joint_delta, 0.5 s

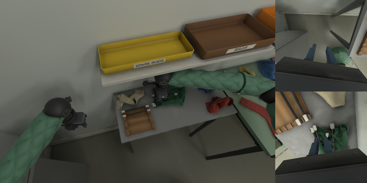R joints 90 26 -87 99 90 -93 -9, 764 24 60, 0 0 -100, 99 -13 0, 17. L joints 92 74 -83 113 93 -97 29, 676 470 103, 0 0 -100, -17 -99 0, 34. Torso joints 452. Base. Camera 417 211 748, 52 -9 -85, -21 -98 -3

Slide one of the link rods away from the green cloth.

R501517500493501499497500 L500500500500500499500500 B500500500
